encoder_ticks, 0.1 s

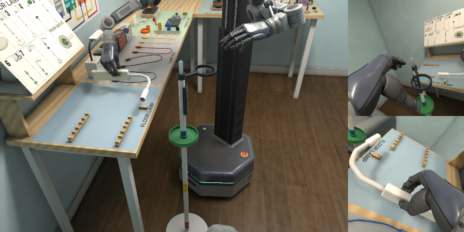R joints 51 34 -66 55 67 -56 -47, 505 -229 923, -19 13 -97, 80 60 -7, 16, tips 15 31 124, 24 62 125, 6 62 125, -9 40 61, -21 40 55. L joints 5 -22 61 111 91 -92 -56, 286 307 1150, 40 -50 -77, -86 9 -50, 96, tips 15 12 123, 21 -106 124, 4 -106 125, -13 -107 122, -28 -104 102. Torso joints 833. Base. Camera 1109 957 1604, -50 -63 -60, -76 65 -5
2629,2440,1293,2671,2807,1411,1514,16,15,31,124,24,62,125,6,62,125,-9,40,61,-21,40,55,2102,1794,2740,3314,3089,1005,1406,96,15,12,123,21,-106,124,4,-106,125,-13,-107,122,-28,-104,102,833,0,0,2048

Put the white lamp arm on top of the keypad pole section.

2587,2479,1288,2727,2768,1328,1722,1,18,59,112,22,48,120,5,48,119,-10,40,58,-21,40,53,2102,1794,2739,3313,3088,1005,1406,96,15,12,123,21,-106,124,4,-106,125,-13,-107,122,-28,-104,102,833,0,0,2048
